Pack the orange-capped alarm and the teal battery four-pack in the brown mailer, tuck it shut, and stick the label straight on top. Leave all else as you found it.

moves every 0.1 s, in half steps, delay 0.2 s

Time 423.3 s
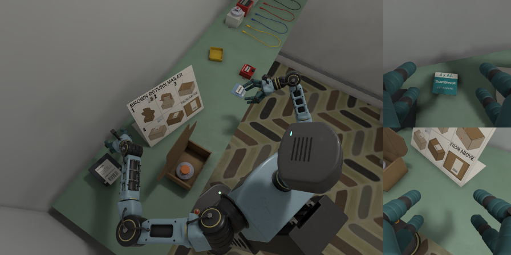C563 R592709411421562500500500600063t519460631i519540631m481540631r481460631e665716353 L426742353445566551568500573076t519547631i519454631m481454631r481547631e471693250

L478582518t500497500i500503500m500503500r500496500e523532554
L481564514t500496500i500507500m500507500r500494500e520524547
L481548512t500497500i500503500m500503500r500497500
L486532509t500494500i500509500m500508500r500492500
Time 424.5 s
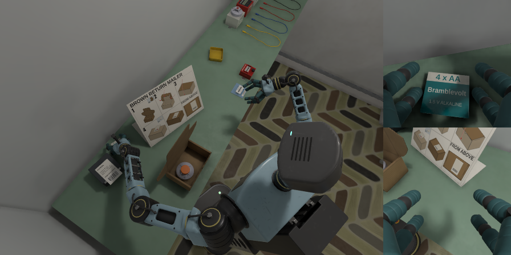C563 R592709411421562500500500600063t519460631i519540631m481540631r481460631e665716353 L418767359445566551568500573064t519540631i519460631m481460631r481540631e477702266

Lt500496500i500505500m500505500r500495500
Lt500499500i500502500m500503500r500497500
Lt500495499i500509499m500510499r500490499
Lt500490498i500516497m500518497r500482497
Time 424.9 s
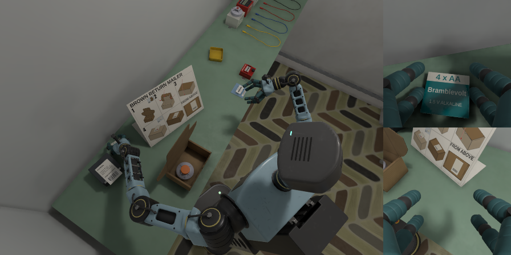C563 R592709411421562500500500600063t519460631i519540631m481540631r481460631e665716353 L418767359445566551568500573053t519534631i519466631m481463631r481537631e477702266

Lt500488498i500519496m500522496r500478496
Lt500503501i500495501m500503500r500497500
Li500488502m500504500
Lr500496500
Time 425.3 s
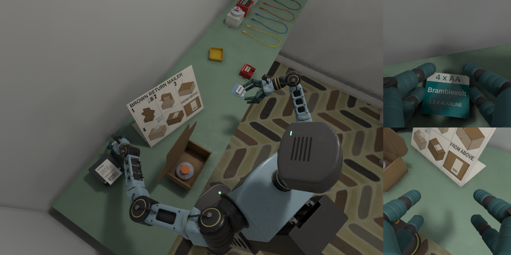C563 R592709411421562500500500600063t519460631i519540631m481540631r481460631e665716353 L418767359445566551568500573028t519524629i519481629m481464631r481535631e477702266

Lm500506499
Lm500507499r500494499
hold
Lm500508499r500493499
Lr500492499
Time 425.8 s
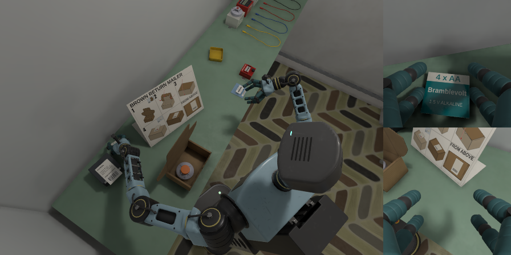C563 R592709411421562500500500600063t519460631i519540631m481540631r481460631e665716353 L418767359445566551568500573050t519533631i519467631m481464631r481536631e477702266

Lm500509499
Lr500491499
L502492498m500510499
L505482497r500490499
L511460494m500511499r500489499
L519436490502502500500
L524410483502508500500m500512499r500488499
L530388474502514500500e468450432
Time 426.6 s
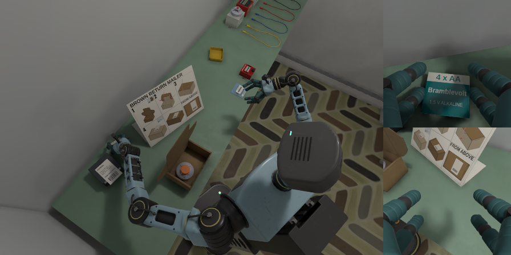C563 R592709411421562500500500600063t519460631i519540631m481540631r481460631e665716353 L419763359445566551568500573050t519533631i519467631m481464631r481536631e477701264

L541376472500524500500m500513498r500487498e467440425
L553374475500534500500e469430426
L568382488498544500500m500514498r500486498e477436436
L583390504498552500500
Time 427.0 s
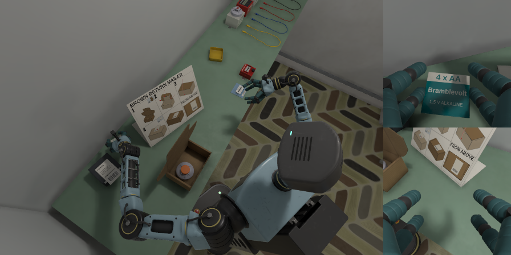C563 R592709411421561500500500600063t519460631i519540631m481540631r481460631e665716353 L424746355449565556574500568050t519533631i519467631m481464631r481536631e472695254

L594396519498560500500m500515498r500485498
L600400528500564498500r500484498
L604402531500566498500m500516498r500484497
L605404533500566498500r500483497
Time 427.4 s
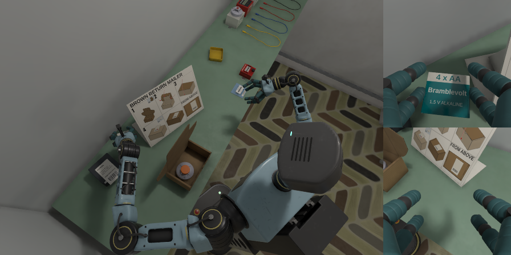C563 R592709411421561500500500600063t519460631i519540631m481540631r481460631e665716353 L438728356466566567590501544050t519533631i519467631m481464631r481536631e469685244

L605402533500566500500
L607402536500568500500m500517497r500483497
L605402535500568500500m500518497r500482497
L607402536500568498500
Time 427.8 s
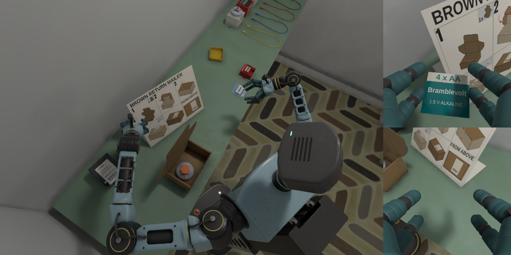C563 R592709411421562500500500600063t519460631i519540631m481540631r481460631e665716353 L455713362493566574600501509050t519533631i519467631m481464631r481536631e467680244

L605402535500566498500m500519497r500481497
L607402536500566498500r500481496e499480578
L605404535500564500500m500520496
L601408534500564500500r500480496
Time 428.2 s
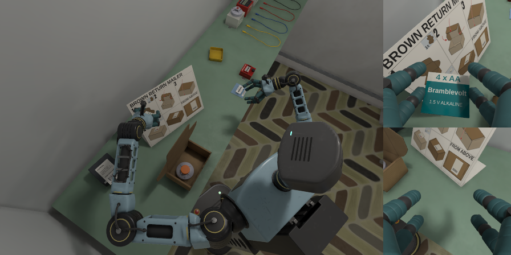C563 R592709411421562500500500600063t519460631i519540631m481540631r481460631e665716353 L473698368520567572596500473050t519533631i519467631m481464631r481535631e466678252

L588420530500556500500
L569438521500544498500m500521496r500479496
L546458512500528498500
Lm500522495
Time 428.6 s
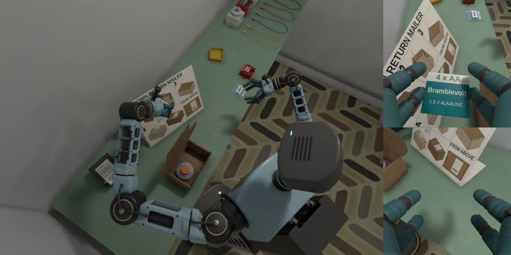C563 R592709411421562500500500600063t519460631i519540631m481540631r481460631e665716353 L489684373543567560581500442050t519533631i519467631m481464631r481535631e467674267

Lr500478495
L503496497m500523495
Lr500477495
hold
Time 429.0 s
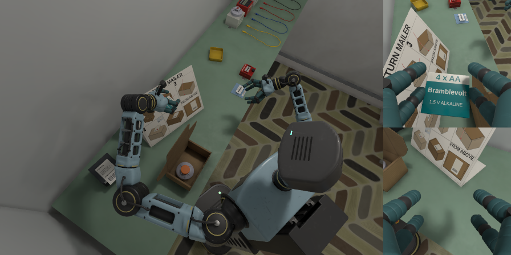C563 R592709411421562500500500600063t519460631i519540631m481540631r481460631e665716353 L493680375549567556576500435050t519533631i519467631m481465631r481535631e469672273

Lm500524494r500476495
B499499501
B498499502
Lm500525494r500475494 B497498503
B496497505
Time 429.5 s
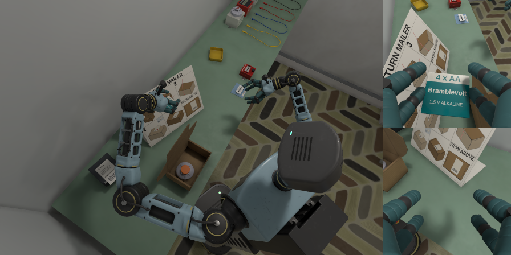C563 R592709411421562500500500600063t519460631i519540631m481540631r481460631e665716353 L493680375549567556576500435050t519533631i519467631m481465631r481535631e469672273

Lr500474494 B494495506
Lm500526494 B493494507
Lm500526493 B493494508
Lr500473494 B492494509
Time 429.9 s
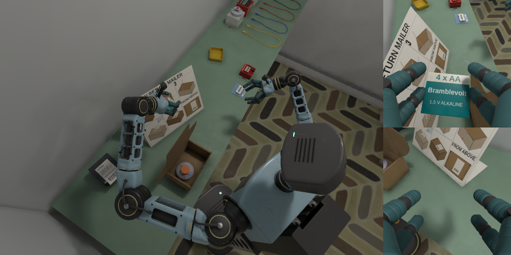C563 R592709410421562499499500600063t519460631i519540631m481540631r481460631e666716353 L494680372548567557577500436050t519533631i519467631m481465631r481535631e471672270

Lm500527493r500473493 B492493509
Lr500472493 B492493510
B492493510
Lm500528493 B492494509
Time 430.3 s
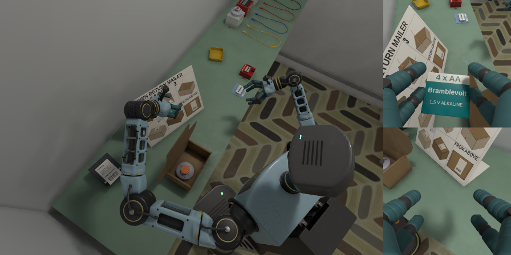C563 R593709409421562497497500600063t519460631i519540631m481540631r481460631e668716354 L496680370546567558578500438050t519533631i519467631m481465631r481535631e475672267

Lr500471493 B492494508
Lm500528492 B493495507
Lm500529492r500470492 B494495506
B496496505
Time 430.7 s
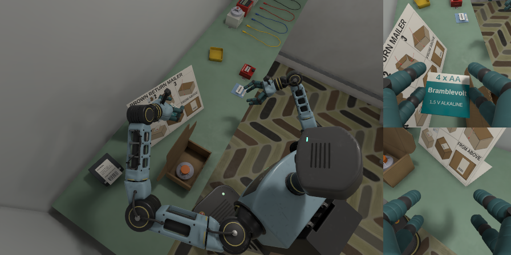C563 R594709408421561495494500600063t519460631i519540631m481540631r481460631e670716355 L498680366545567560580500440050t519533631i519467631m481465631r481535631e480672263

B497497504
Lr500469492
Lm500530492 B499500501
Lr500469491 B499500501
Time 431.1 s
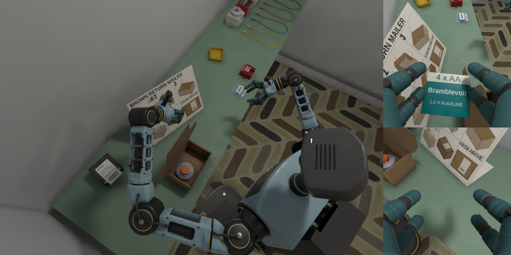C563 R594709408421561494492500600063t519460631i519540631m481540631r481460631e671716356 L499680364544567560581500441050t519533631i519467631m481465631r481535631e482672260

Lm500530491r500468491 B498498503
Lm500531491 B496497504
B495496505
Lr500467491 B494496506
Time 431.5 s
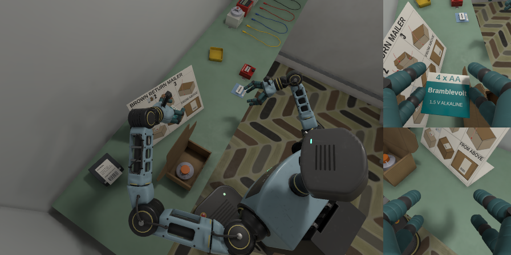C563 R594709407421562494492500600063t519460631i519540631m481540631r481460631e671716356 L498680363544567560581500442050t519533631i519467631m481465631r481535631e483672260

Lm500532491r500467490 B493495507
Lr500466490 B493494508
Lm500532490 B492493509
Lm500533490 B492493510
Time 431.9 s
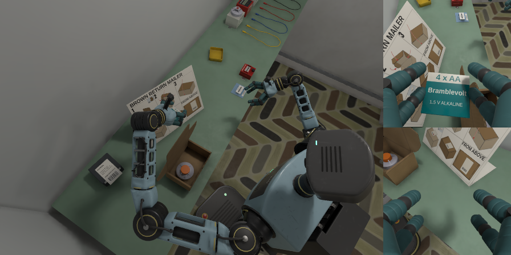C563 R595709407422561492490500599063t519460631i519540631m481540631r481460631e673716356 L500680361542567561582500443050t519533631i519467631m481465631r481535631e486672257

Lr500465490 B491493510
Lr500465489 B492493509
B492494508
Lm500534489 B493495508
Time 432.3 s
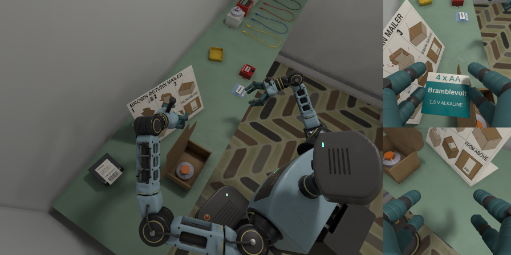C563 R595709406422561490487500599063t519460631i519540631m481540631r481460631e675716358 L502680357541567562584500445050t519533631i519467631m481465631r481535631e491672253

Lr500464489 B493495508
B494495507
Lm500535489r500464488 B496496505
Lr500463488 B497497503
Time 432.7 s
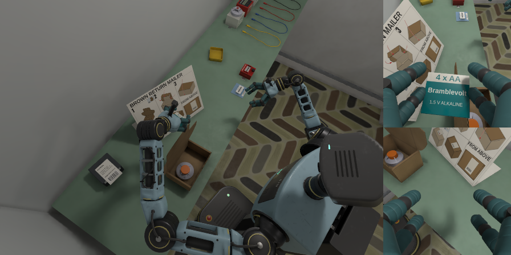C563 R596709405422562488485500599063t519460631i519540631m481540631r481460631e677716359 L504680354539567563585500447050t519533631i519467631m481465631r481535631e495672250

hold
Lm500536488
B499500501
Lr500462487 B498499503
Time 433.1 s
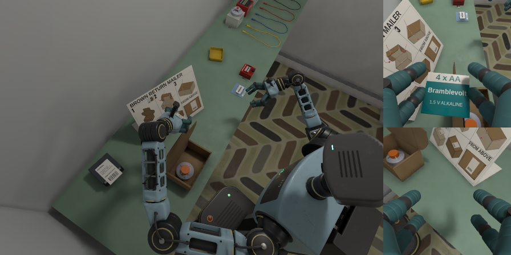C563 R597709405422561488484500599063t519460631i519540631m481540631r481460631e678716359 L505680353539567563585500448050t519533631i519467631m481465631r481535631e497672249

B496497505
Lm500537488 B495496505
Lr500461487 B494495506
Lm500537487 B494494507
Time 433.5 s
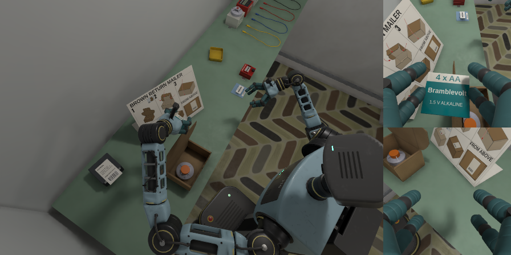C563 R596709404422562487483500599063t519460631i519540631m481540631r481460631e678716359 L505680352538567564586500449050t519533631i519467631m481465631r481535631e498672248

Lm500538487r500461486 B493494509
B492494509
Lr500460486 B491494509
B491493509
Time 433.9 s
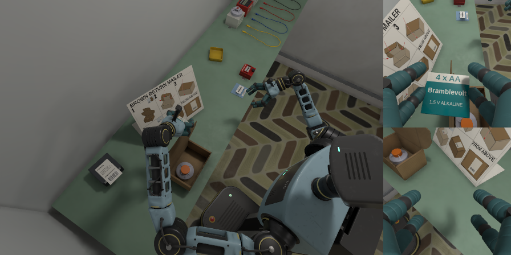C563 R597709404423561485481500598063t519460631i519540631m481540631r481460631e680716360 L507680350537567565587500451050t519533631i519467631m481465631r481535631e502672245

Lm500539487 B492493509
B492493509
Lm500539486 B493494508
B494495507
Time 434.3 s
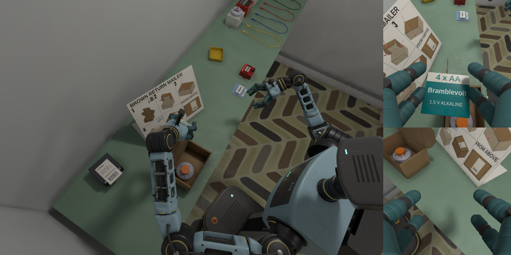C563 R598709403423561483479500598063t519460631i519540631m481540631r481460631e682716362 L510680346535567566588500453050t519533631i519467631m481465631r481535631e507672242

Lr500459486 B495496506
Lm500540486 B495497505
B497498504
B498498502
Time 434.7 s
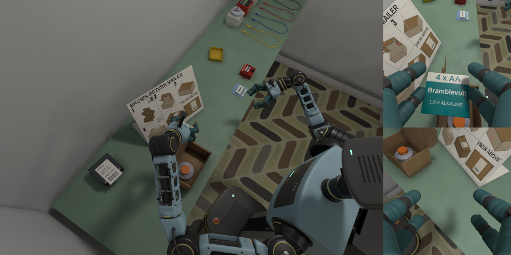C563 R599709402423561482477500597063t519460631i519540631m481540631r481460631e683716363 L511680344534567566589500455050t519533631i519467631m481465631r481535631e511672239

hold
B499499501
Lm500541486 B498499502
B497498504
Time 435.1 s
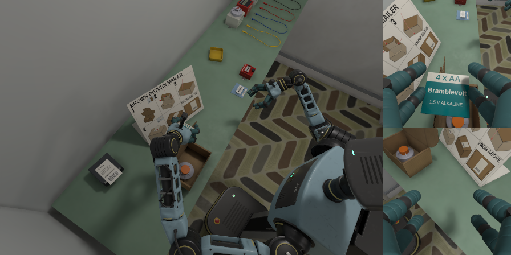C563 R599709402423561481476500597063t519460631i519540631m481540631r481460631e684716363 L512680343533567566589500455050t519533631i519467631m481465631r481535631e513672238

B496497505
B495496506
L502498498 B494495506
B493494507
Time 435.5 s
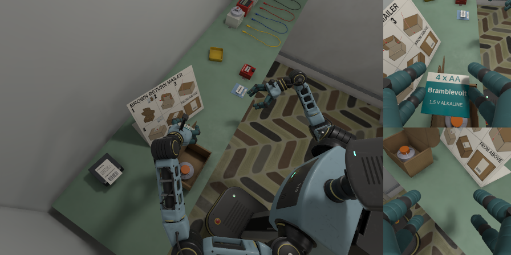C563 R599709401424562480475500597063t519460631i519540631m481540631r481460631e684716364 L513680342533567567590500456050t519533631i519467631m481465631r481535631e515672237

B493494508
B492494509
B492493510
B491493510
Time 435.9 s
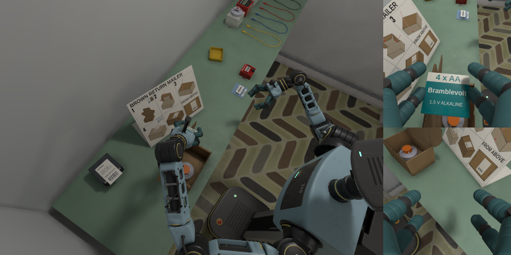C563 R600709401424561479473500596063t519460631i519540631m481540631r481460631e686716365 L515680339531567568591500458050t519533631i519467631m481465631r481535631e519672235

B491493510
B491493509
B492493509
B492494509
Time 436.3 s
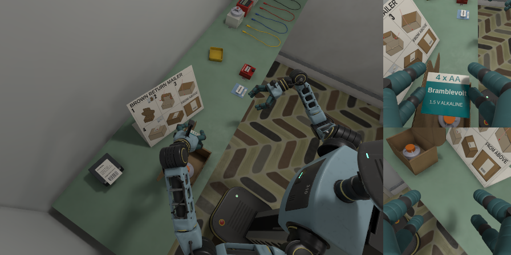C563 R601709400425562477470500595063t519460631i519540631m481540631r481460631e688716366 L518680336529567568592500461050t519533631i519467631m481465631r481535631e524672232

B493495508
B494495507
B494495506
B495496506
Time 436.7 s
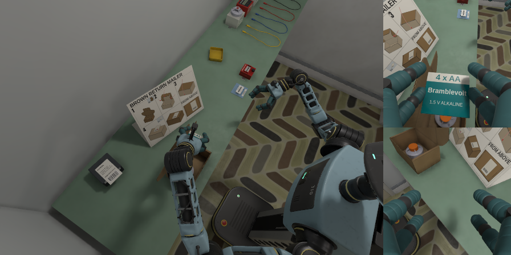C563 R602709399425561475468500595063t519460631i519540631m481540631r481460631e689716368 L520680333528567569593500463050t519533631i519467631m481465631r481535631e529672229

B496497505
B497498503
hold
B499499501
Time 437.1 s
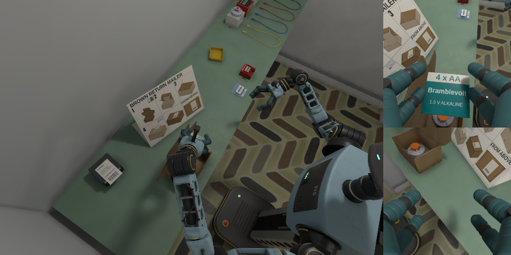C563 R602709399426561474466500594063t519460631i519540631m481540631r481460631e690716369 L522680332527567570593500464050t519533631i519467631m481465631r481535631e533672227

B499498502
B497497504
B495496506
B493495508
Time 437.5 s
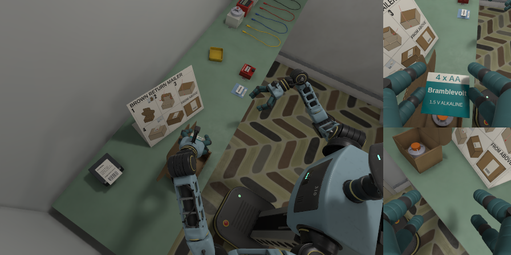C563 R602709399426562473466500594063t519460631i519540631m481540631r481460631e691716369 L522680331526567570594500465050t519533631i519467631m481465631r481535631e534672227

B492494508
B493494508
B494495507
B496497505
